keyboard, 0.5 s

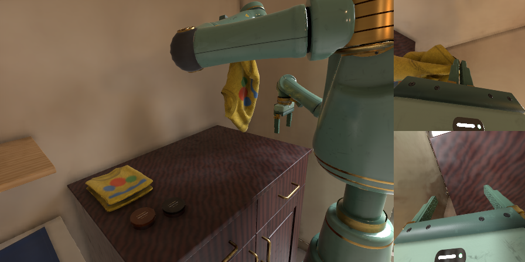R 397 391 1039, 0 100 0, -72 0 -69, 110. L 174 -32 944, 1 18 98, 51 -85 14, 5. Base. Camera 487, -2 35 94, 100 6 0

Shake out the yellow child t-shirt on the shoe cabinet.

L> a4 r6 s3 e4 j21
